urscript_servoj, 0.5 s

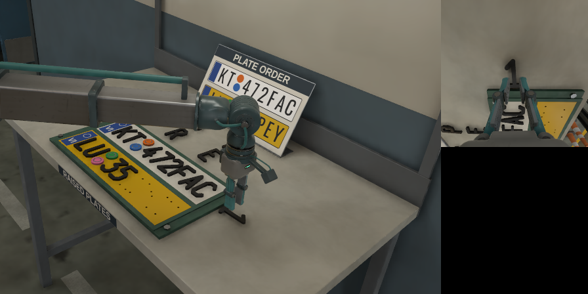R joints 43 89 185 185 0 -89 44, 653 -571 43, 0 0 -100, -100 -5 0, 19. Torso joints 663. Camera -6 -1157 710, 61 60 -51, 73 -68 7
servoj([0.7579, 1.5567, 0.185, 0.185, -0.0035, -1.5573, 0.7639])
rq_move(204)
set_torso([0.663])

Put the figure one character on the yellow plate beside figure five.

servoj([0.7560, 1.5401, 0.186, 0.186, -0.0049, -1.5381, 0.7482])
